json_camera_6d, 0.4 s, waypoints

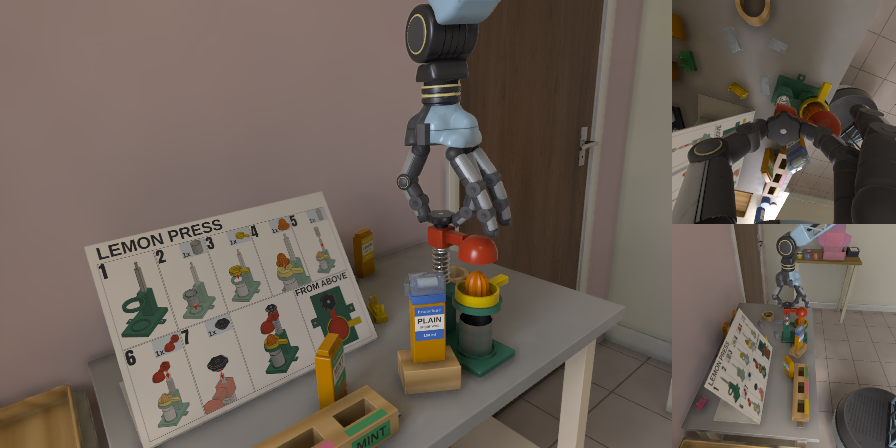R 177 -20 735, 7 95 29, 77 13 -63, 37, tips 0 -32 175, 30 94 176, 0 29 177, -30 96 176. Base. Camera 456, -8 -95 -30
{"arm": {"position": [0.177, -0.020, 0.735], "rotation": [0.636, -0.273, 0.722, 0.768, 0.134, -0.627], "gripper": 0.037, "thumb": [0.000, -0.032, 0.175], "index": [0.030, 0.094, 0.176], "middle": [0.000, 0.029, 0.177], "ring": [-0.030, 0.096, 0.176]}, "base": [0.000, 0.000, 0.000]}

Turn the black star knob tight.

{"arm": {"position": [0.176, -0.021, 0.735], "rotation": [0.830, -0.227, 0.510, 0.552, 0.203, -0.809], "gripper": 0.022, "thumb": [0.000, -0.003, 0.164], "index": [0.030, 0.094, 0.176], "middle": [0.000, -0.015, 0.157], "ring": [-0.030, 0.096, 0.176]}, "base": [0.000, 0.000, 0.000]}
